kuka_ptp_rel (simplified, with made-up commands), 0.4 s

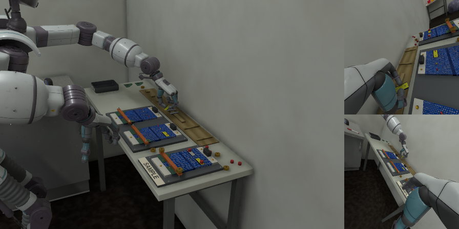R joints 97 132 -86 134 120 -46 -47, 296 -531 195, 0 0 -100, 83 56 1, 119, tips 21 -14 152, 30 130 154, 6 130 155. L joints 110 30 -104 87 83 -35 7, 807 -28 53, 1 -4 -100, -61 79 -4, 2, tips 24 -42 134, 27 -75 135, 9 -54 91. Torso joints 463. Base. Camera 49 -1585 824, 41 81 -42, 90 -44 2

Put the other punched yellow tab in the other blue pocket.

R: PTP_REL {A1 -0.01, A2 0.08, A3 0.05, A4 0.11, A5 -0.02, A6 0.01, A7 0.05}
L: PTP_REL {A1 -0.74, A2 3.31, A3 0.44, A4 9.93, A5 -23.83, A6 -6.54, A7 34.59}
L: GRIP(0.6)
L: SET_middle({middle_x 0.0, middle_y 0.1, middle_z 1.5})
